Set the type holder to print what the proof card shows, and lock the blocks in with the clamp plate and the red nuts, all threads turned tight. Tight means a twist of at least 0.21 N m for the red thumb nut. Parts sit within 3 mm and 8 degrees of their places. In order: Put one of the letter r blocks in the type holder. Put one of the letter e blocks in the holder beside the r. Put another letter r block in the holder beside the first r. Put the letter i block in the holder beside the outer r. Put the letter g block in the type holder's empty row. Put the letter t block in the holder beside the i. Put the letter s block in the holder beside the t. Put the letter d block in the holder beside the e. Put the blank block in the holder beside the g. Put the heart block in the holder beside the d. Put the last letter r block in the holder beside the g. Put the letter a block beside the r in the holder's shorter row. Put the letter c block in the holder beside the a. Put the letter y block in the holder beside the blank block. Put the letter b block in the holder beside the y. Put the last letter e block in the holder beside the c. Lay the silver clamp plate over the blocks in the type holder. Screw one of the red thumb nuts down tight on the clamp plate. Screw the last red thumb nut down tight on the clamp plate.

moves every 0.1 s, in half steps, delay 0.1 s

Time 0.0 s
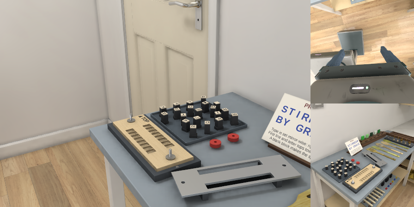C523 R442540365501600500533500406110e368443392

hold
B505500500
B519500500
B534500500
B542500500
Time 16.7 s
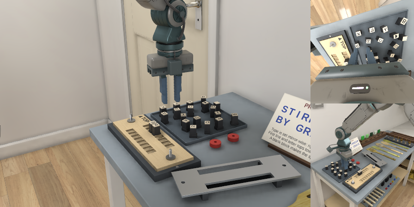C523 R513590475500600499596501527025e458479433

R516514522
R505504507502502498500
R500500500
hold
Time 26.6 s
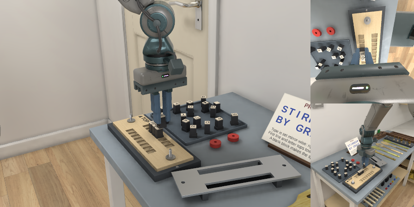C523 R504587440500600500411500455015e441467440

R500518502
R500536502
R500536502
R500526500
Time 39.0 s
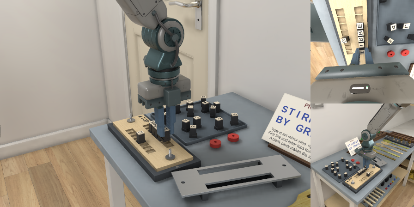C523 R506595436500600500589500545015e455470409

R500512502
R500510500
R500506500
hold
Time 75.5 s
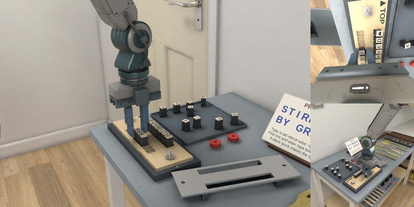C523 R489593443500600500591500542025e447464415

R542466523500552500500
R561484531500570500500
R566494536500578500500
R566498536500578500500
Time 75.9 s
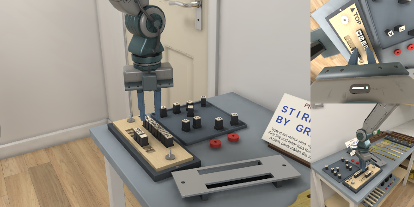C523 R500588449500600500600500496025e448466420

R566502536498578500500
R565504533498576500500
R561506533500572500500
R551510528500562500500e519536542
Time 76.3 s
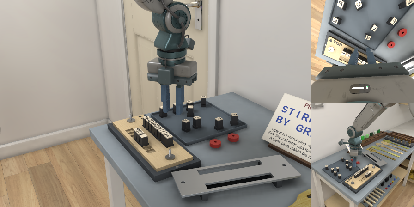C523 R514589457500600500582500443025e454474430

R538516520500548500500
R521514512500530498500
hold
hold
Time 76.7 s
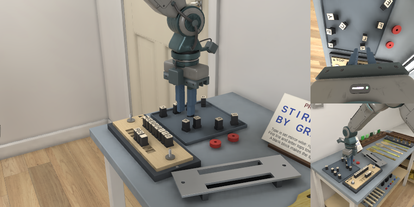C523 R519591460500600500566500425025e456478435

R500500500500500500500
hold
hold
R500516498
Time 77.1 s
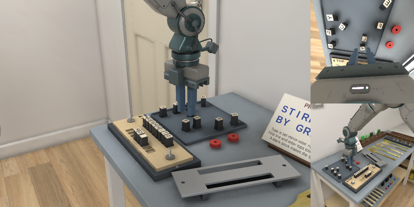C523 R520591460500600500566500425025e456478435

R500532498
R500538498
R500532500
R498520500500502500500
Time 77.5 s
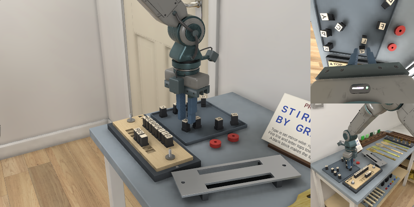C523 R520598459500600500566500425025e459482436

R500510500500502500476
hold
hold
hold
R500494500
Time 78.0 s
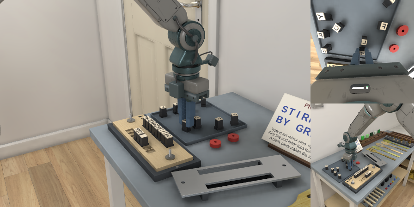C523 R520600459500600500565500424015e459483436

R500468500
R496440500500494500500
R479432492500468500500
R460442483500442500500
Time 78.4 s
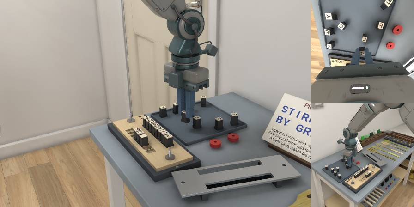C523 R518589459500600500572500431015e455476433

R440462477500426500500
R427480474500418500500
R421492471500416502500
R423498471500418502500
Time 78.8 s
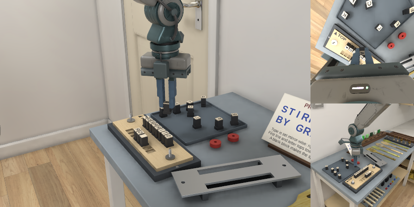C523 R503584453501600500599499483015e447465424

R425504471502422502500
R430508474502426500500
R446512480500440500500
R465516486500456500500
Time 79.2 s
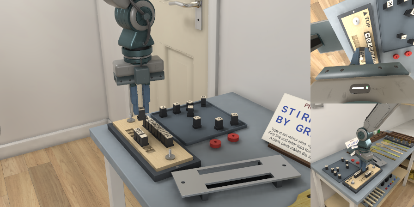C523 R488586448501600500592500539015e442460417

R483512494500476502500
hold
hold
hold
R502518498
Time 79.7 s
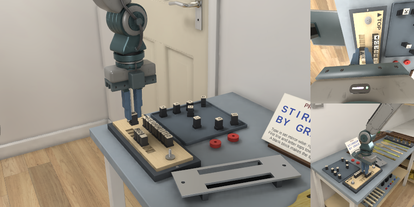C523 R487587447500600500589500545015e443460416

R502534496
R502536498
R500526498
R498518500
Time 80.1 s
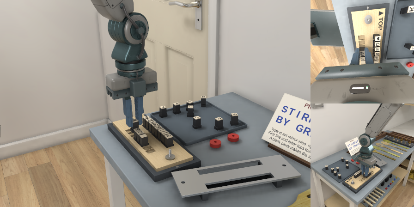C523 R487594447500600500589501545015e447464418

R498514502
R500510500
R500508500
R500506500
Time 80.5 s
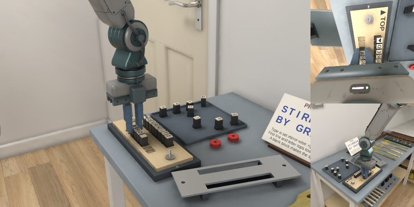C523 R487596447500600500589500545015e448465419

hold
hold
R500504500500500500510
hold
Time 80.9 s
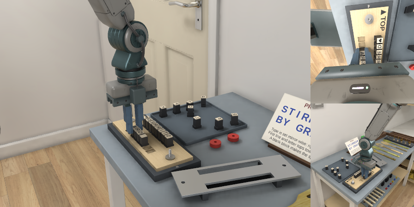C523 R487596447500600500589500545017e448465419

hold
hold
R502484502500502500500
R506460505500504500500
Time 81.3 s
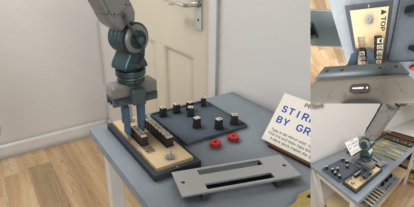C523 R487595447500600500590500544025e448465419

R524452521500512500500
R551466546500524500500
R573484567500530500500
R578496575500534500500
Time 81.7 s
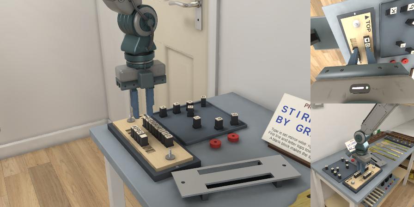C523 R497588456500600500595500530025e448466422

R578500573500536500500
R580502575500534500500
R578504571500532500500
R573506569500532498500
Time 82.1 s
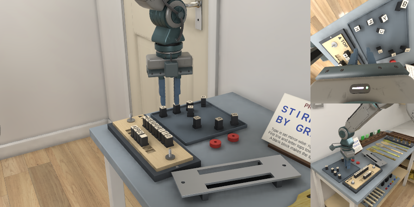C523 R514588472499600500600501505025e457477432

R562510555500528498500
R546516541500520498500
R528516523500512498500
R511508509
